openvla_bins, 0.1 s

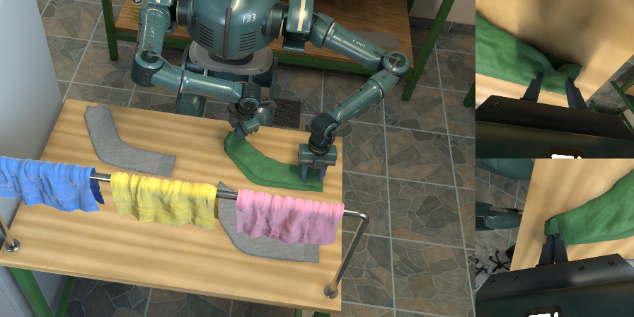R 2 -84 1773, -17 46 87, 50 80 -33, 4. L 233 59 1737, -7 73 68, 100 5 6, 44. Base. Camera 2210, 7 -61 -79

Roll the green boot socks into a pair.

129 128 127 129 128 128 0 128 128 128 128 128 128 102 128 128 128
